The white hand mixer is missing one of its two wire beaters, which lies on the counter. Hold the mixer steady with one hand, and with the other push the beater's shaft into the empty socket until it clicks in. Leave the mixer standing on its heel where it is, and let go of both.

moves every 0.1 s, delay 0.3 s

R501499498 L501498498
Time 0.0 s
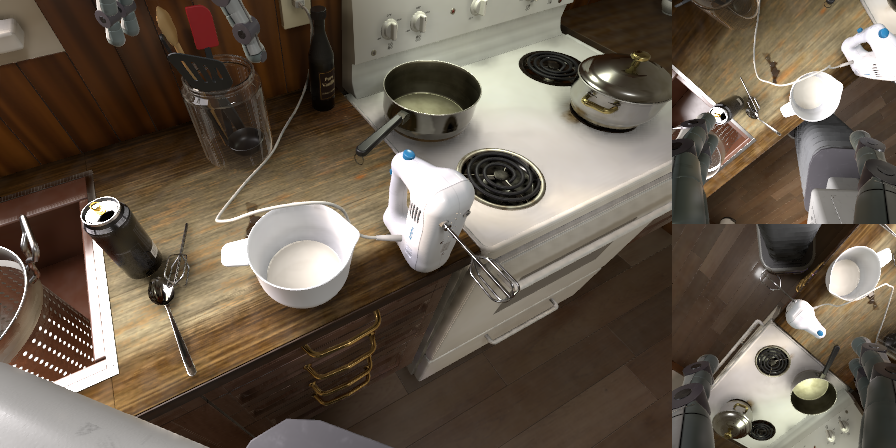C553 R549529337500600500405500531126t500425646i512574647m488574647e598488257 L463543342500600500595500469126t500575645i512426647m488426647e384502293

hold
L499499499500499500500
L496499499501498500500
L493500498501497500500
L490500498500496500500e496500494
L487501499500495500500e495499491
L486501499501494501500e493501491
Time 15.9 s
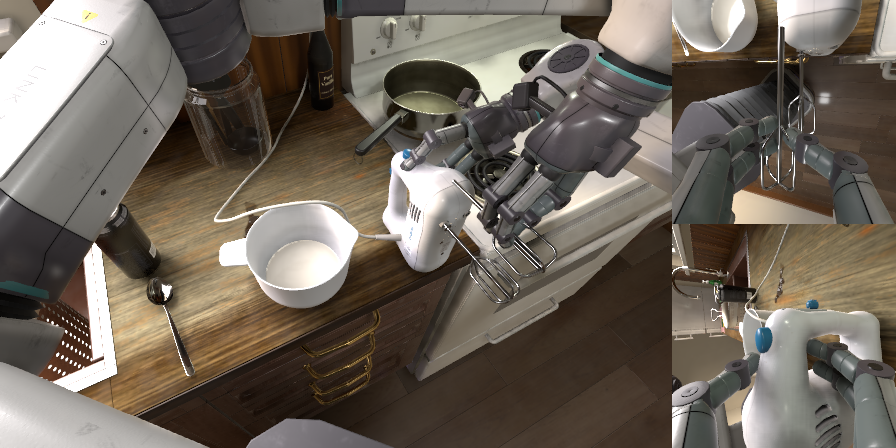C553 R530603355418555481549583527046t500470645i512529646m488536646e613566278 L553582311473595484587531538003t500508645i512487646m488488646e474529326

L510530500500499501500
L502530501
L498527501
L497517501
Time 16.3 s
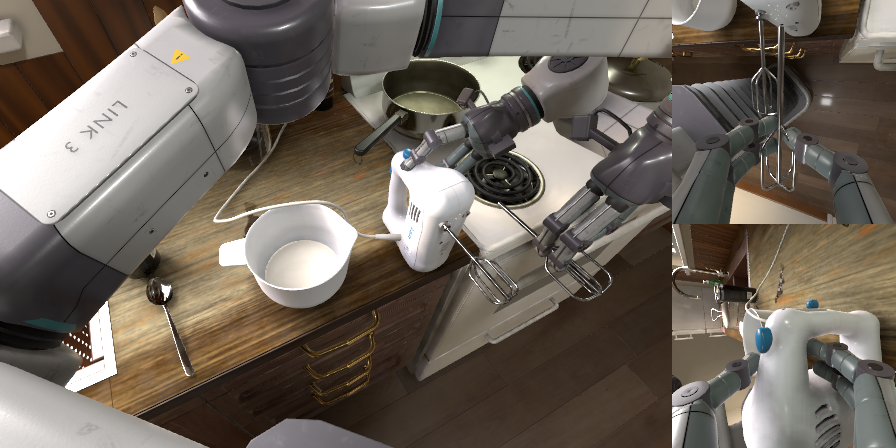C553 R530603355418554482549583527046t500470645i512529646m488536646e613566278 L563591309470594483585534539003t500508645i512487646m488488646e486534321

L497510500
L497504499
hold
hold
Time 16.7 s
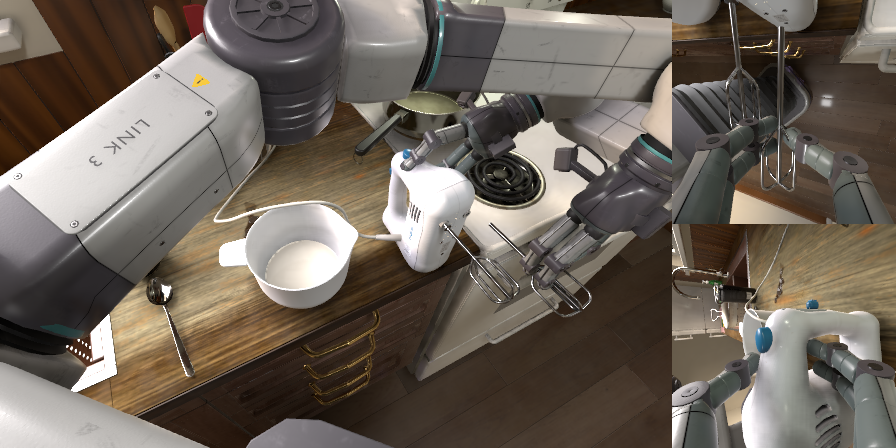C553 R530603355418555482549583527046t500470645i512529646m488536646e613566278 L564601310470594483585534540003t500508645i512487646m488488646e487539321

hold
hold
hold
Rt500530489m500475494 L497498500
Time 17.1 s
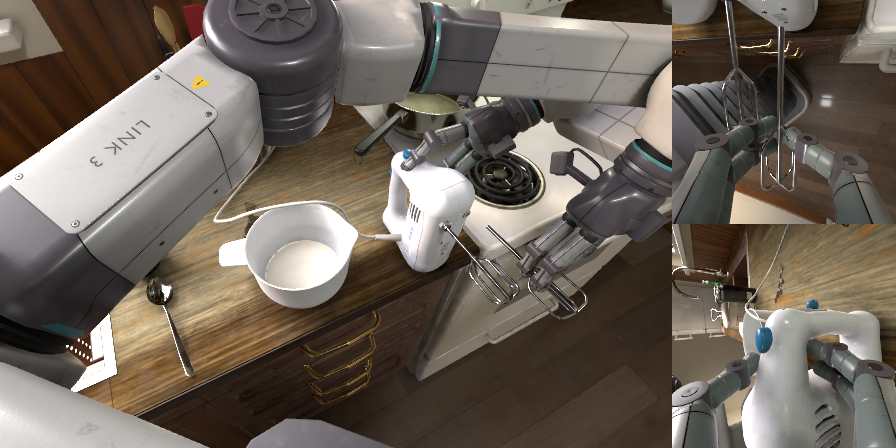C553 R530603355418555482549583527046t500470645i512529646m488536646e613566278 L563602310470594484585534540003t500508645i512487646m488488646e487540322

hold
hold
hold
L496500502501500500500
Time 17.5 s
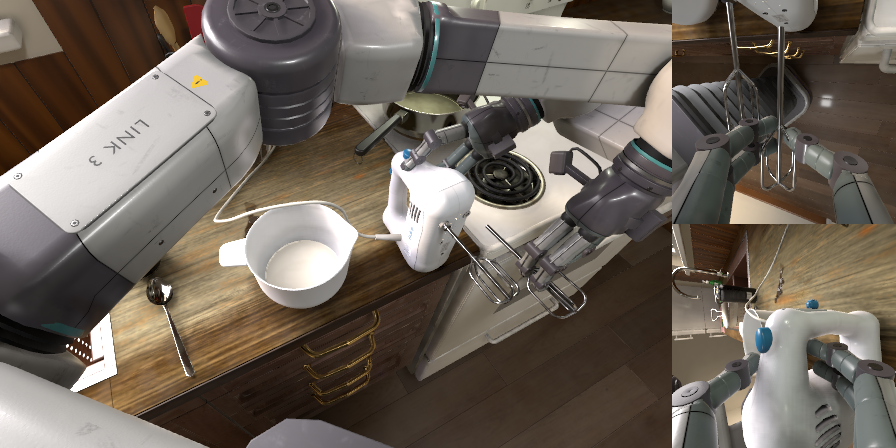C553 R530603355418555482549583527046t500470645i512529646m488536646e613566278 L563602310470594484585534540003t500508645i512487646m488488646e487540322

L493501504
L491502505502500501500
L490502505502500501500
L492501505502500501500
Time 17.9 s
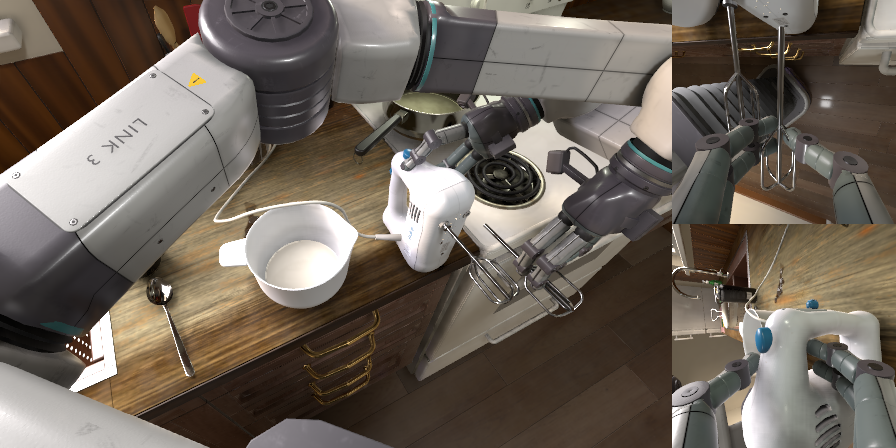C553 R530603355418554482549583527046t500470645i512529646m488536646e613566278 L562603311470594484585534540003t500508645i512487646m488488646e485540323

L494500505
L496499504
L497499503
hold
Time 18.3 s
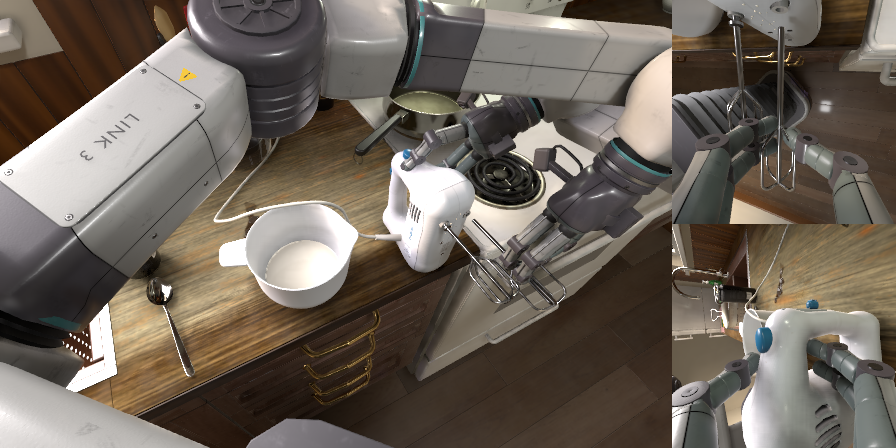C553 R530603355418555482549583527046t500470645i512529646m488536646e613566278 L559604313468594487585534541003t500508645i512487646m488488646e484539324

L498499500
hold
hold
hold
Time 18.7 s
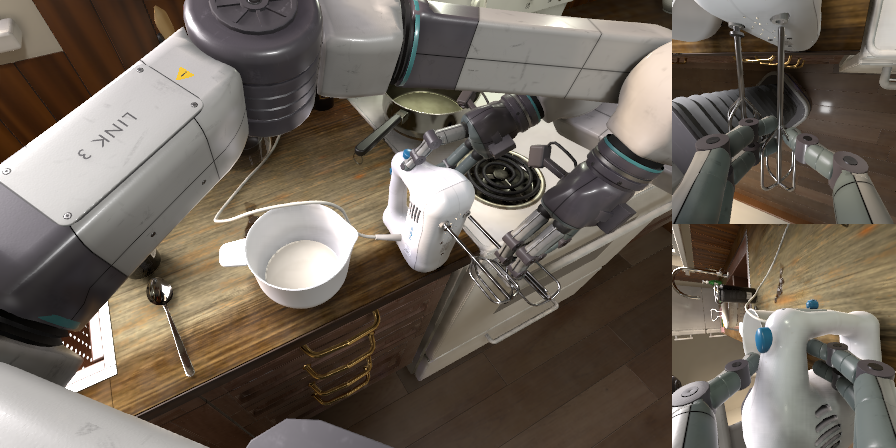C553 R530603355418555482549583527046t500470645i512529646m488536646e613566278 L558604315468594487584534541003t500508645i512487646m488488646e483539324

L498498499
L497498500
L497498502
L497499503
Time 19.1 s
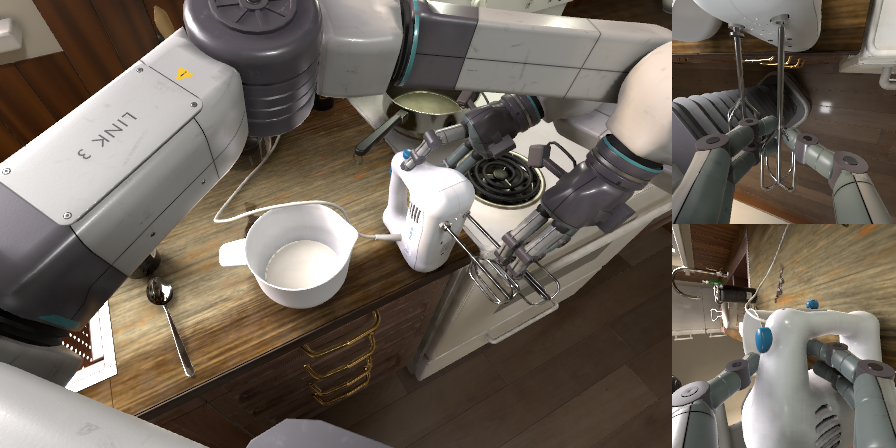C553 R530603355418555482549583527046t500470645i512529646m488536646e613566278 L558604315468594487584534541003t500508645i512487646m488488646e483539324

L497499502
L498499501
hold
hold
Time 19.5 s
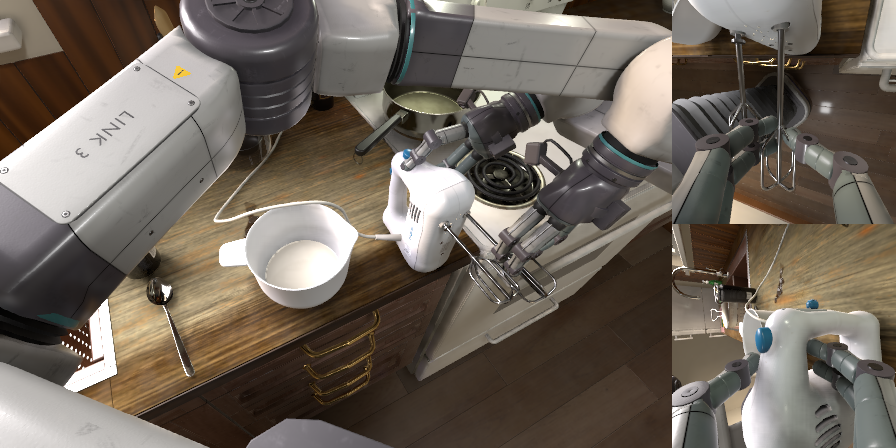C553 R530603355418555482549583527046t500470645i512529646m488536646e613566278 L557604316468594487584534541003t500508645i512487646m488488646e482539325

hold
R500499498 L497498501
L496498504
R500499497 L495499506t500474484m500524488
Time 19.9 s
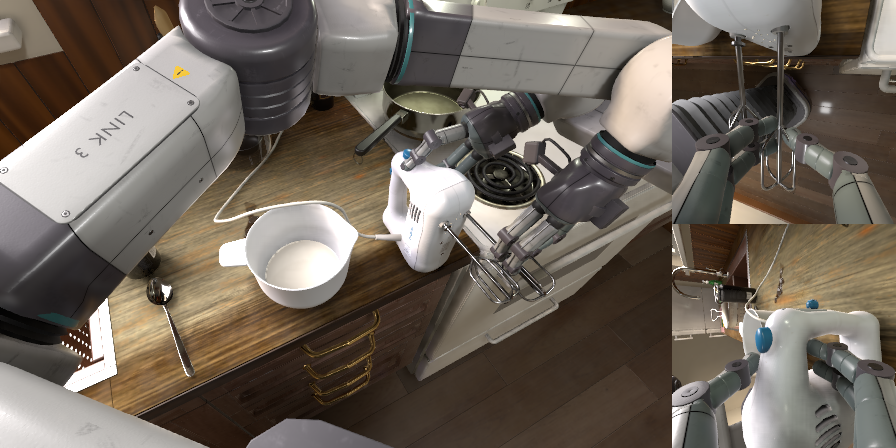C553 R530603355418555482549583527046t500470645i512529646m488536646e613566278 L557604316468594487584534541003t500508645i512487646m488488646e482539325

L495499507
R501499496 L494499508
R502499495 L494498508
R503499494 L493499509
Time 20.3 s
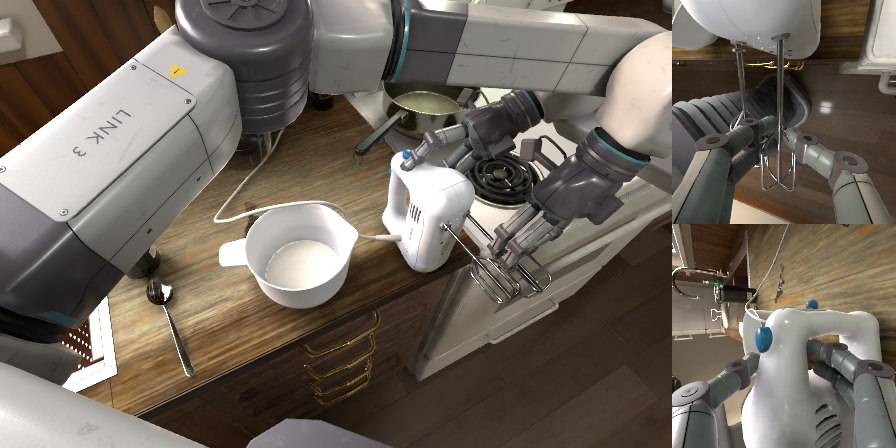C553 R530603355418554482549583527046t500470645i512529646m488536646e614566278 L556604318468594487585534541003t500508645i512487646m488488646e481539325

R503499494 L493499509
L493499510t500473483m500522489
L494499509
hold
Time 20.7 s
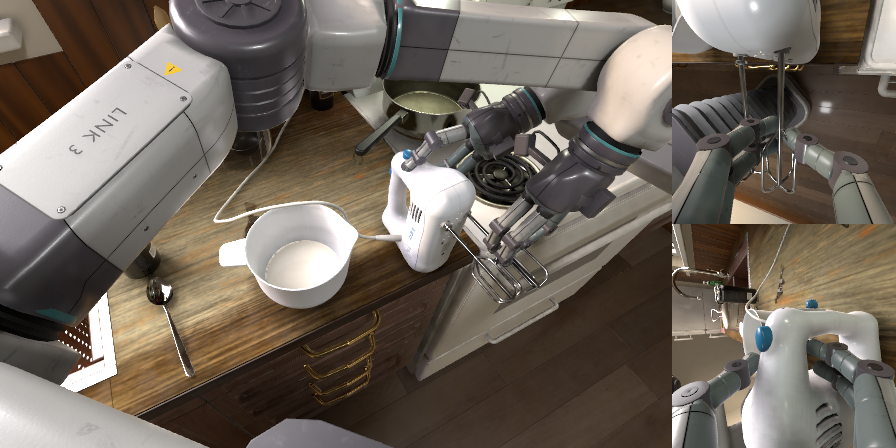C553 R531603355418554482549583527046t500470645i512529647m488536646e614566277 L555604320469594486585534541002t500508644i512488646m488489646e480539326

hold
hold
R500499497 L497499503
R499499500 L498499500
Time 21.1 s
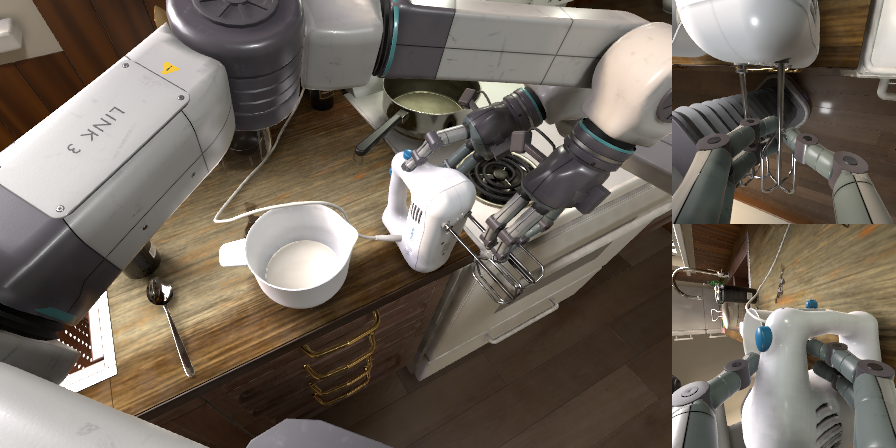C553 R531603354418554482549583527046t500470645i512529647m488536646e614566277 L555604321469594486585534541002t500507644i512488646m488489646e479539326

R499499501 L499499498
R499499501
L500500497500500500500
hold
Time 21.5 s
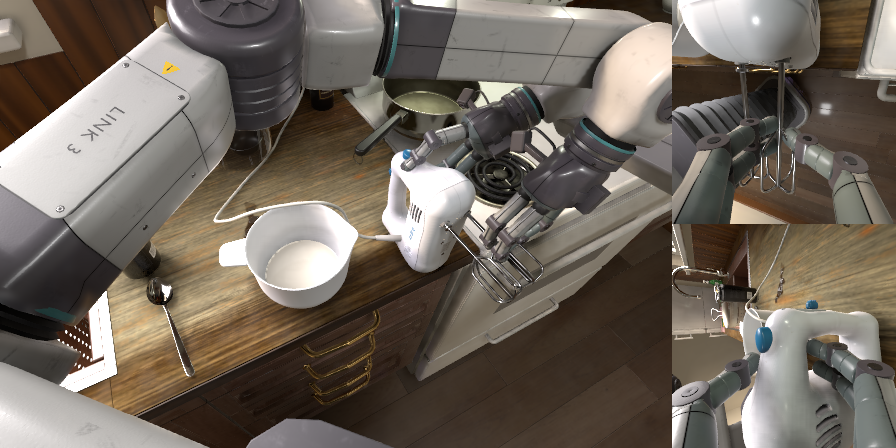C553 R530603355418554482549583527046t500470645i512529647m488536646e614566278 L555604321468594487584534541002t500507644i512488646m488489646e479539326

hold
L500499497
Rt500524492i500481494m500481496 Lt500480488i500518492m500518492
R499499499t500508498i500493499m500493499 L499499498t500493497i500506498m500506498
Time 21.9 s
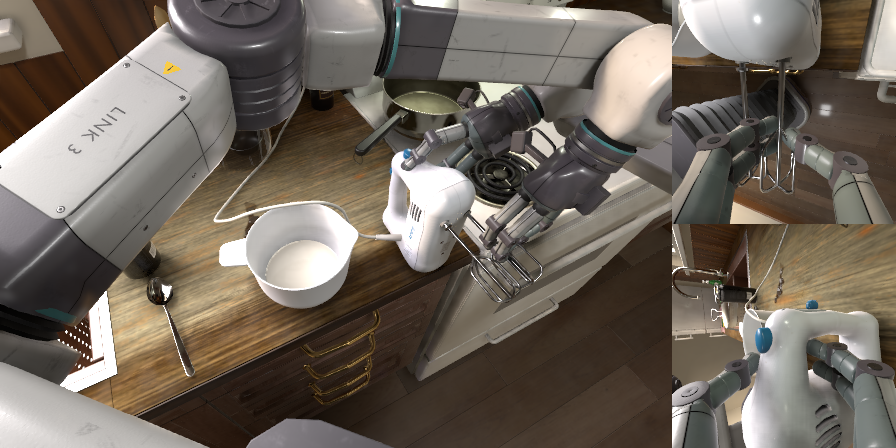C553 R531603355418554481549583527046t500470645i512529647m488536646e613566278 L555604321468594487584534542002t500507644i512488646m488488646e480539326

R499499498t500499500i500501500m500501500 L499499499t500501500i500499500m500499500
Rt500499500i500501500m500501500 L499498500t500501500i500499500m500499500
Rt500499500i500502500m500502500 L500497500t500501500i500499500m500498500
Rt500499500i500502500m500502500 L500496499t500502500i500499500m500498500
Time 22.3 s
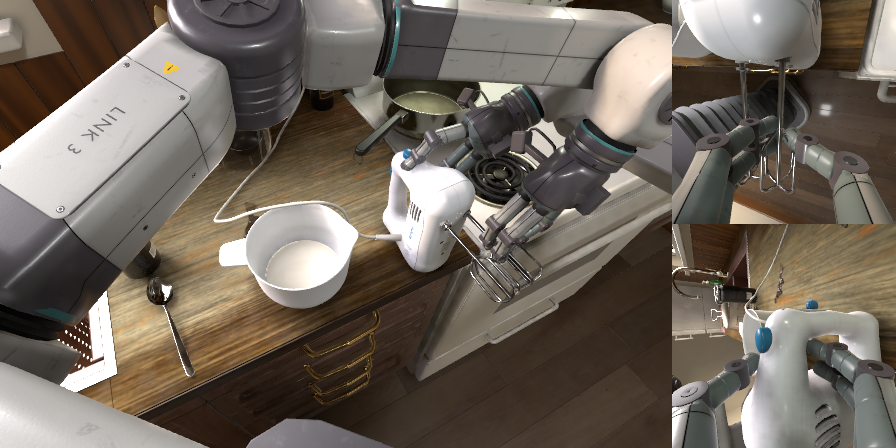C553 R530603355418554482549583527048t500468645i512530647m488537646e613566278 L555604321468594487584534541004t500508645i512486647m488487646e480539326

Rt500494500i500507500m500506500 L500496499t500507500i500495500m500494500
Rt500487500i500513500m500511500 L500495499t500515500i500488499m500487500
Rt500487500i500512500m500509500 L500494499t500521500i500483499m500479500
Rt500493500m500504500 L499495500t500515500i500489499m500479499
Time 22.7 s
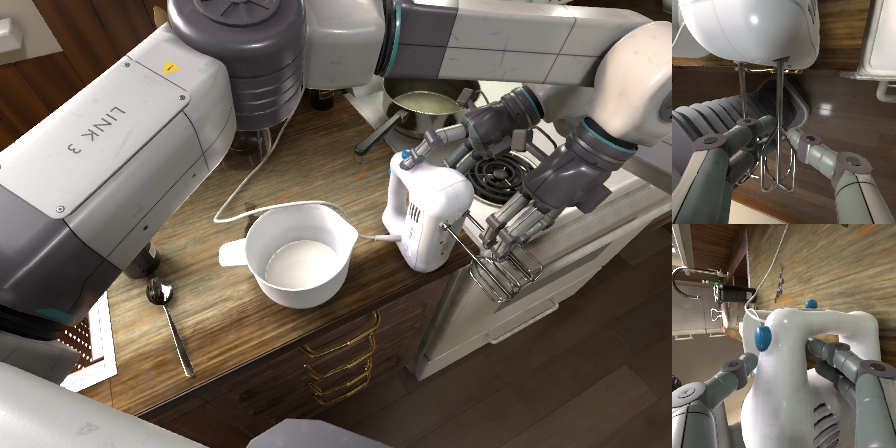C553 R530603355418554481549583527053t500465645i512532647m488539646e613566278 L555603321468594487584534541009t500511645i512484647m488486646e480539326

Rm500499500 L499495500t500507500i500495500m500481499
R499498499m500498500 L500494500m500497500
R501496500m500498500 L501492500m500506501
R504494500 L502488500
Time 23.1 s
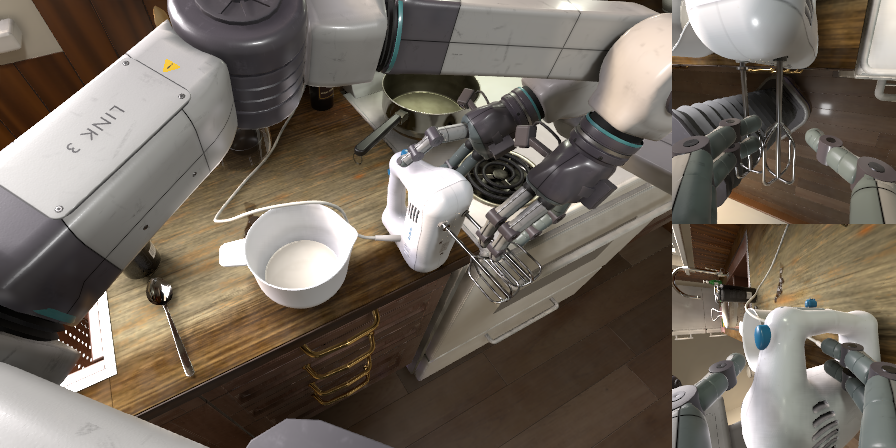C553 R531603355418554481549583527075t500453645i512544647m488548647e613566278 L555602321468594487584534541046t500531645i512470646m488466646e480538326

R507493500 L503484501
R510492501 L505479501
R513489502 L506476500m500501500
R516486503 L501474496502500497500m500501500
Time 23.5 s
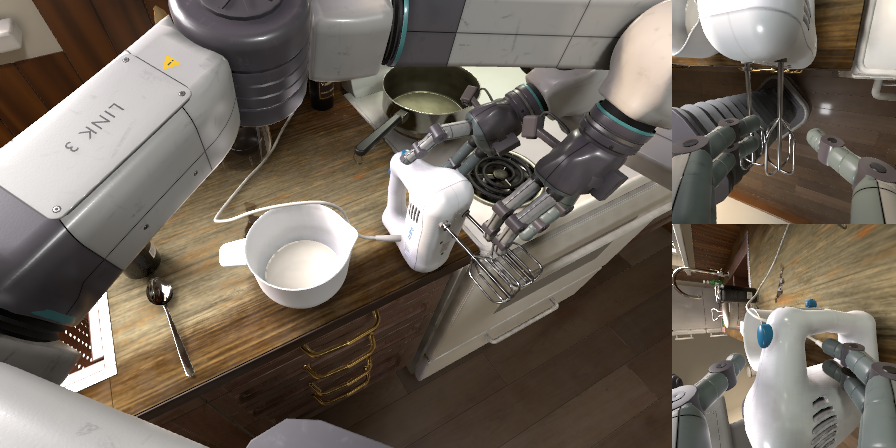C553 R533601355418554481549583527075t500453645i512545647m488546647e614565278 L557597322468594487584534541045t500531645i512470646m488469646e482536324

R518483504 L493473491503500494500
R518481504 L485472488504500492500
R517479504 L480472485504500491500
R516479503 L476475482504500491500
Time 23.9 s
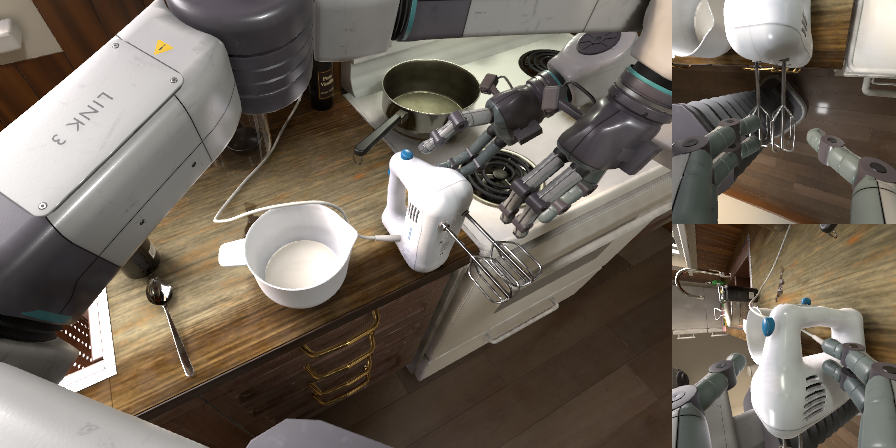C553 R540596357418554481549583527075t500453645i512545647m488546647e615563277 L558587320472595489586530542044t500531645i512470646m488470646e479531324

R514482502 L474480482504500492500
R511486501 L475484483504500493500e468487506
R506489501 L478489485503500495500
R502493499 L483492488501500496500
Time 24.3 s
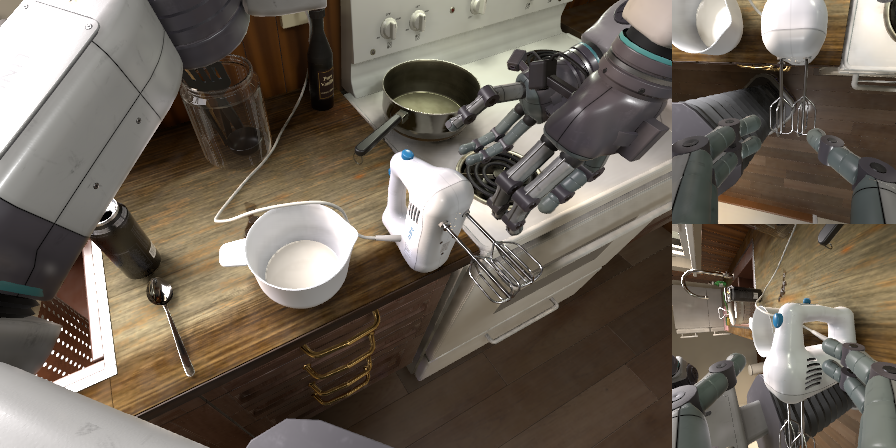C553 R548588359418554481549583527075t500453645i512545647m488546647e616560277 L549576314485599496589515544044t500531645i512470646m488470646e465524329

R500498499 L487494491501500497500
L493496495
L497498498
hold
